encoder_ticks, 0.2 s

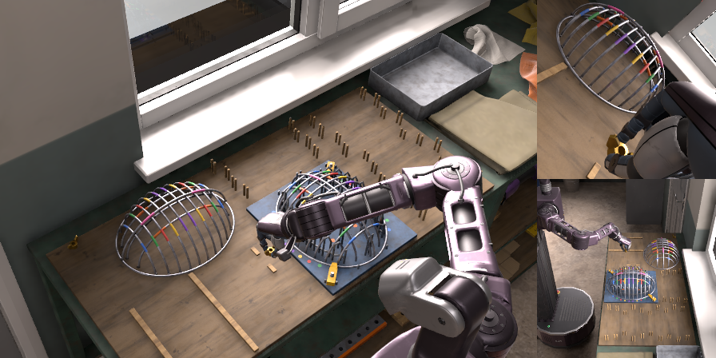R joints 91 49 -106 113 47 -59 72, 528 -140 122, 2 0 -100, 99 12 2, 5, tips 14 26 104, 14 49 106, 6 38 53, -8 36 47, -19 35 43. Torso joints 709. Base. Camera -126 438 1269, 52 -45 -73, -63 -78 3
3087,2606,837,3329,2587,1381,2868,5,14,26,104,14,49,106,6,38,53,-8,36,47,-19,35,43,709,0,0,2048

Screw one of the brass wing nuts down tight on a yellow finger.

3058,2718,830,3438,2510,1321,2953,0,16,39,100,16,37,102,6,38,53,-8,37,47,-18,35,43,709,0,0,2048
